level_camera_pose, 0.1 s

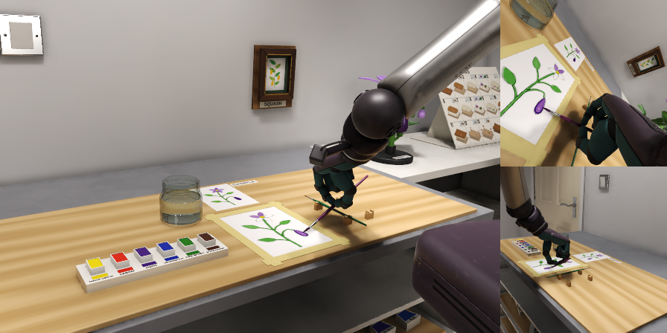R 178 312 808, 24 96 16, -51 -2 86, 0, tips 17 37 106, 19 53 109, 7 44 65, -10 42 58, -21 40 53. Base. Camera 359, 1 28 96, 100 -4 0
R544578452524596516449498586000t500500500i500500500m500500500r500500500l500500500 B500500500

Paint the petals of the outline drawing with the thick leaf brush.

R542578453523596516449498586001t500503499i501496498m500500501l501500500
